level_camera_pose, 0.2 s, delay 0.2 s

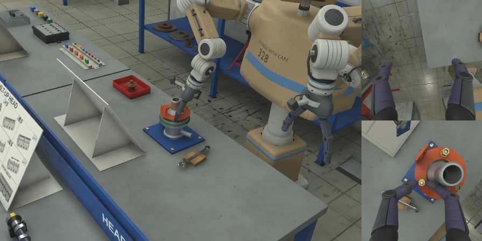R 42 827 1355, -32 94 10, 28 0 96, 19, tips 0 -18 146, 0 17 146. L 350 579 851, 0 100 0, -50 0 87, 126, tips 0 75 146, 0 -74 147. Base. Camera 961, 3 53 85, 100 -6 0
R511707589468594510528500596019t500500500i500500500 L588645463500600500450500587126t500500500i500500500 B500500500

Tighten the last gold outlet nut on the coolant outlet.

R510707589468594510528500596008t500507499i500496501 L587645463500600500450500587126
